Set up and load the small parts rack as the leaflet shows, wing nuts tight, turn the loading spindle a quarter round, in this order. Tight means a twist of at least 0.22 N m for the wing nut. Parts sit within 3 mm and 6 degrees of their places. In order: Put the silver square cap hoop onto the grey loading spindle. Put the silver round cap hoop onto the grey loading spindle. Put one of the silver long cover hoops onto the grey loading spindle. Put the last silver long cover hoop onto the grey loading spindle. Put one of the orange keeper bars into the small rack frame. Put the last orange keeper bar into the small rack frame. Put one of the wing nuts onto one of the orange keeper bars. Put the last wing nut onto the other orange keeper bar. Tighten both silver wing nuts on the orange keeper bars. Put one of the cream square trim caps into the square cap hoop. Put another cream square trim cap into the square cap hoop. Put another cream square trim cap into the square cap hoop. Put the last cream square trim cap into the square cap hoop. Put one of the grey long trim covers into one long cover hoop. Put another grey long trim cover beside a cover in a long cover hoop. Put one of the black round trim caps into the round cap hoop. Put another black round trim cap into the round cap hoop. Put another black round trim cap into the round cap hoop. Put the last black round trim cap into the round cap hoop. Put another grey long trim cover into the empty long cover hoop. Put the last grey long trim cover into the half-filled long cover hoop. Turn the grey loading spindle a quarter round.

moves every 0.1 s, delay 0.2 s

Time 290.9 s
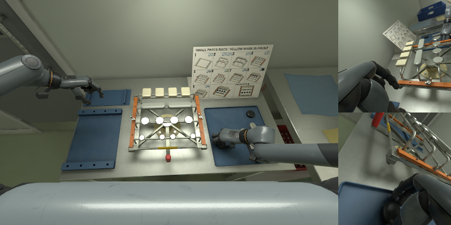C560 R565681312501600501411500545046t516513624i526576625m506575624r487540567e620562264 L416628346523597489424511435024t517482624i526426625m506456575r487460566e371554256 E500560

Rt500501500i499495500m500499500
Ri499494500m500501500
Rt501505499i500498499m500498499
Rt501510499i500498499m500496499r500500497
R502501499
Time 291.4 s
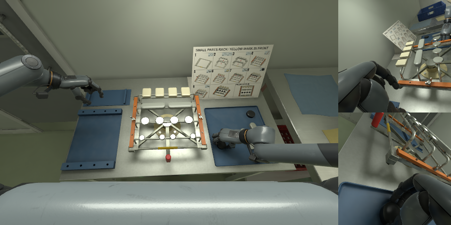C560 R565681312500600501411500545042t516513624i526571625m506572625r487540567e620562264 L416628346523597489424511435024t517482624i526426625m506456575r487460566e371554256 E500560

R501495499i500497499r500500497
R498486500500501500500r500500497
R490470502500502500500r500500497
R480457503500503500500
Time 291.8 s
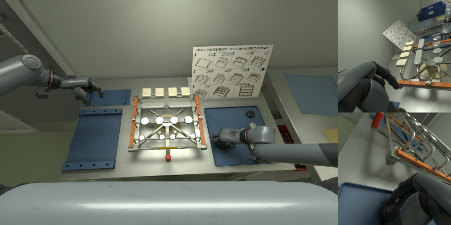C560 R565680312500600501411500545040t517515624i526572624m506571625r487540564e620561263 L416628346523597489424510435024t517482624i526426625m506456575r487460566e371554256 E500560

R470450506500505500500i500496500r500500497
R463448506500506500500
R461448506500506500500
R460451508500507500500m500496499r500501499e500490504
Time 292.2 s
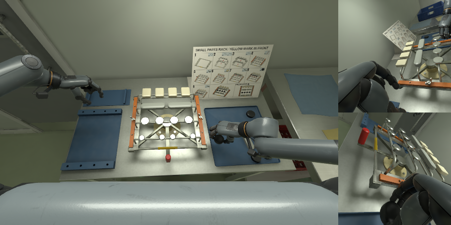C560 R555661314501600501414500551040t517515624i526572625m506571625r487540560e623553260 L416628346523597489424510435024t517482624i526426625m506456575r487460566e371554256 E500560

R455461509500508500500e496505513
R448472510500508500500
R441485510500509500500
R436494511500510500500
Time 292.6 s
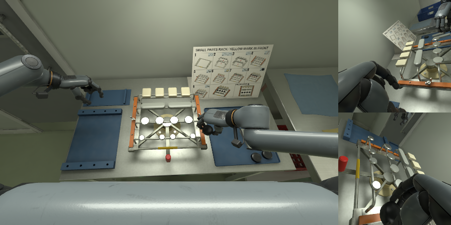C560 R537643317501600501420500560040t517515624i526572625m506571625r487541559e623551261 L416628346523597489424511435024t517482624i526426625m506456575r487460566e371554256 E500560

R434499511500511501500
R434500511501511501500e456553536
R435500511501511500500
R434501511501510500500
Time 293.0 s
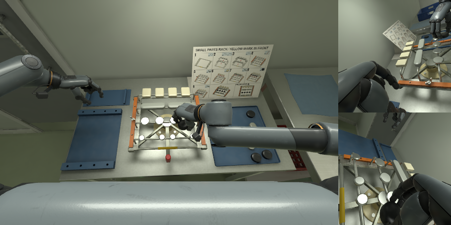C560 R509640322500600500430500571040t517515624i526572625m506571625r487541558e612572274 L416628346523597489424510435024t517482624i526426625m506456575r487460566e371553256 E500560

R436502510501510500500
R441502509501510500500e439524523
R454503507500507500500
R470504504500504500500
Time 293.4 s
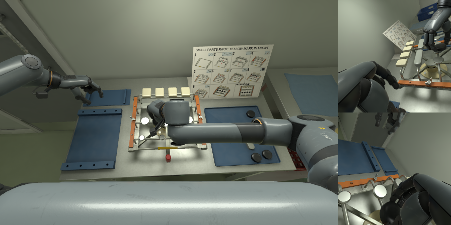C560 R482641327500600500442500582040t517515624i526572625m506571625r487541558e588590288 L416628346523597489424510435024t517482624i526426625m506456575r487460566e371553256 E500560

R487503502501502500500
hold
hold
hold
